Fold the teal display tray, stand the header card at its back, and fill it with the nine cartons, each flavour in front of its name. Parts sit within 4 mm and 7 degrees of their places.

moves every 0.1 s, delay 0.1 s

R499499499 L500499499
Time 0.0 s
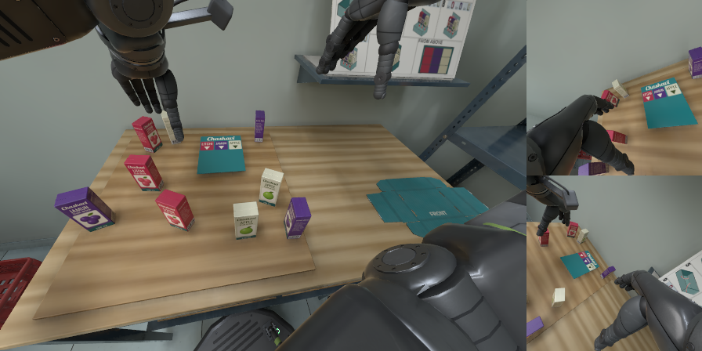C546 R537519333500600500444500583096t515488623i521606624m504606625r487607622l472604602e614510288 L457544332500600500556500417096t515512623i521394624m504394625r487393622l472396602e414513258 E466540

R500496498 L500496498
R501490497e502492497 L500489497e502503504
R501481496501500500500e503482494 L500481497501500500500e503502505
R500474497e503474493 L501474497e506498505
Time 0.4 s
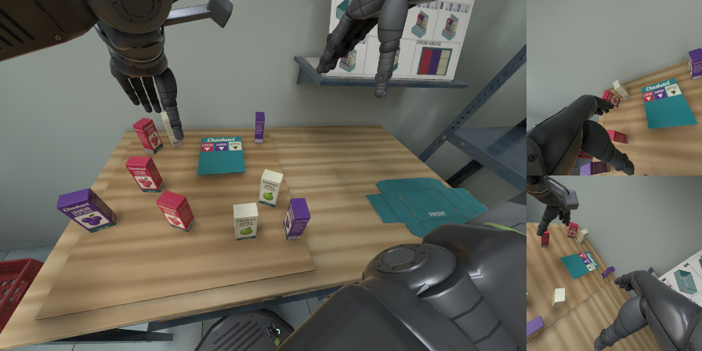C546 R537518333500600500444500583096t515488623i521606624m504606625r487607622l472604602e613511288 L457543333500600500556500417096t515512623i521394624m504394625r487393622l472396602e413515259 E466540

R500473497e501472494 L500473497e508494504
R500475498e502473494 L500475499e508491503
R499477499e502475495 L499478500e507490501
R499480500e502477497 L499480500e506489501
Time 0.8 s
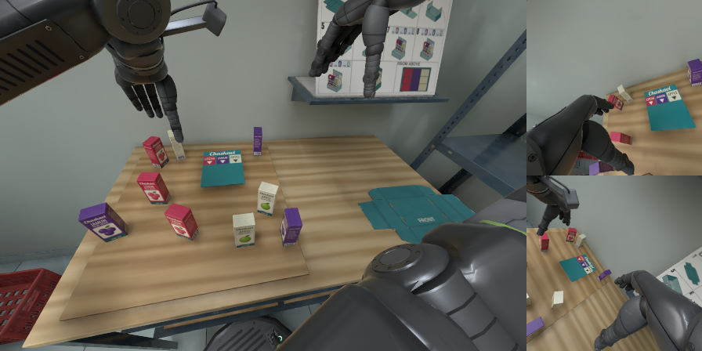C544 R534518337500600501444499583096t515488623i521606624m504606625r487607622l472604602e610509290 L454543337500600501556500417096t515512623i521394624m504394625r487393622l472396602e412524265 E466540

R499478500e502476497 L499479500e506488501
R498478500e502476497 L499479499e507488501
R498479500e501476497 L499480499e506489501
R498480500e501477498 L499481499e507490502
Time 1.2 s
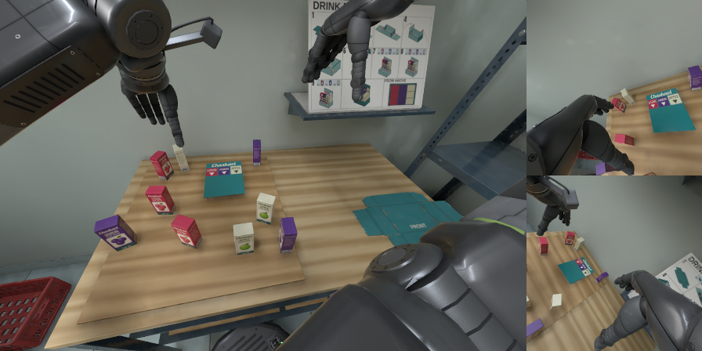C542 R531519341500600501444499583096t515488623i521606624m504606625r487607622l472604602e608509292 L451544340500600501556500417096t515512623i521394624m504394625r487393622l472396602e412529269 E466540

R499479500e501477498 L498480500e508492503
R499481500e502479499 L498482500e508494504
R498489500e503485501 L499490500e507500504
L499498500e505507504
